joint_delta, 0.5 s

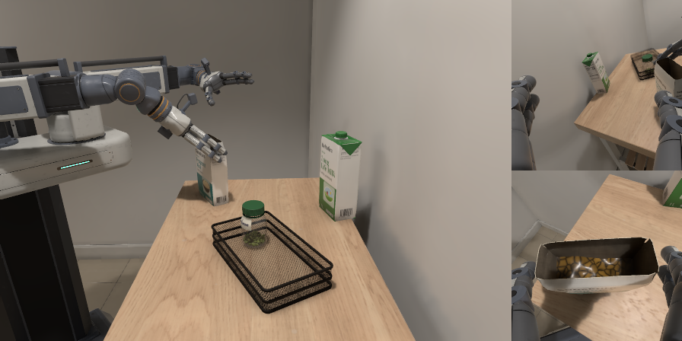R joints -56 93 55 17 -50 66, 363 392 1028, 19 68 -70, 96 -27 0, 126, tips 0 -75 145, 12 77 145, -12 77 145. L joints 96 91 31 82 -105 -26, 244 581 1148, 98 -16 -14, -20 -89 -41, 126, tips 0 75 145, 12 -74 147, -12 -74 147. Torso joints 668. Camera 1092 -143 1292, -67 65 -35, 70 71 -3

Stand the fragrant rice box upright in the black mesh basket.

R500500500500500500471t500511501i500478502m500478502
